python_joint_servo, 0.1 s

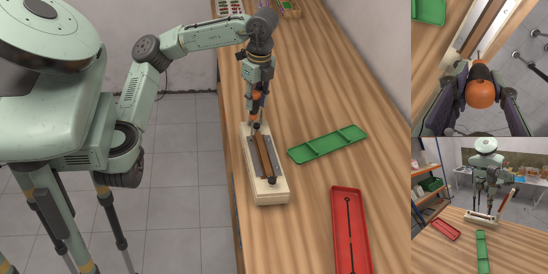R joints -81 112 62 98 -117 -112 26, 613 192 235, 0 1 -100, -81 -58 0, 31. Torso joints 603. Base. Camera 438 -662 889, 2 73 -68, 100 -4 -1
arm.servo_j([-1.410, 1.956, 1.091, 1.713, -2.050, -1.954, 0.459])
arm.gripper.move(0.031)
torso.move(0.603)
base.move(0.000, 0.000, 0.000)

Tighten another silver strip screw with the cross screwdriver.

arm.servo_j([-1.410, 1.947, 1.085, 1.716, -2.047, -1.956, 0.955])
arm.gripper.move(0.022)
torso.move(0.602)
